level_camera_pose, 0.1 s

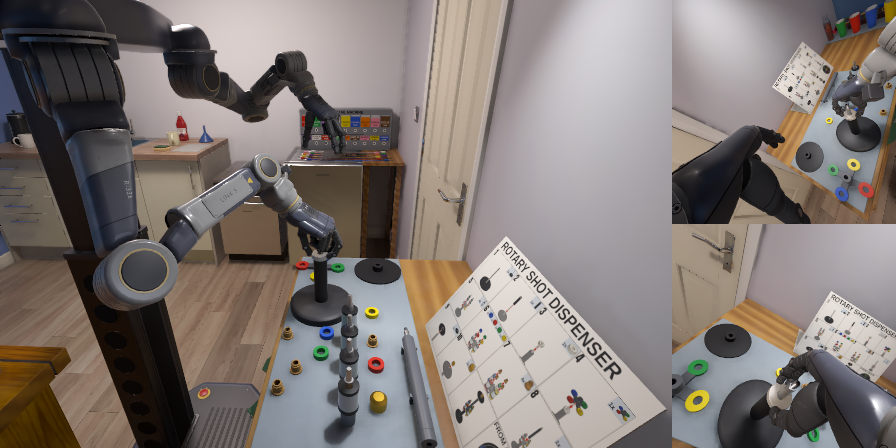R -39 393 702, 1 99 16, 100 0 -10, 31, tips 15 23 124, 24 69 125, 6 70 125, -10 42 56, -22 41 51. L -40 191 937, 0 100 0, -80 0 59, 96, tips 15 12 123, 24 -105 124, 6 -106 125, -10 -40 66, -22 -39 59. Base. Camera 565, 0 42 91, 100 0 0
R490598426501599516600500490031t500500500i500500500m500500500r500500500l500500500 L490548484500600500420500559096t500500500i500500500m500500500r500500500l500500500 B500500500

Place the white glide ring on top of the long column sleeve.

R490598426501599516600500490016t500505499i500497499m500497499r500501500l500501500 L490549484500600500421500561085t500488501i500515501m500512500r500500501
